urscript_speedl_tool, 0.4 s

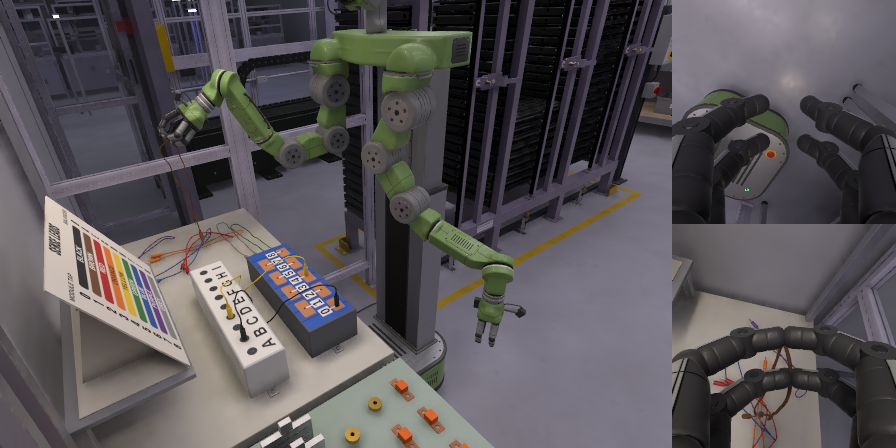R -542 336 1182, -77 55 -33, -56 -33 76, 0, tips 18 -5 131, 18 6 131, -18 12 130, -18 -1 131. L 408 917 889, 1 100 -1, -48 0 -88, 24, tips 18 20 146, 18 -20 147, -18 -20 147, -18 20 147. Base. Camera 1586, -3 49 87, 100 6 0

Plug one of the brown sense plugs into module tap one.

speedl(in_tool([0.078, 0.085, -0.087, -0.16, 0.25, -0.02]), a=5) # right
rq_move(255) # right
set_thumb([0.000, 0.000, 0.000]) # right
set_index([0.000, 0.000, 0.000]) # right
set_middle([0.000, 0.000, 0.000]) # right
set_ring([0.000, 0.000, 0.000]) # right
speedl(in_tool([0.000, 0.000, 0.000, 0.00, 0.00, 0.00]), a=5) # left
rq_move(208) # left
set_thumb([0.000, 0.000, 0.000]) # left
set_index([0.000, 0.000, 0.000]) # left
set_middle([0.000, 0.000, 0.000]) # left
set_ring([0.000, 0.000, 0.000]) # left
set_base([0.000, 0.000, 0.000])
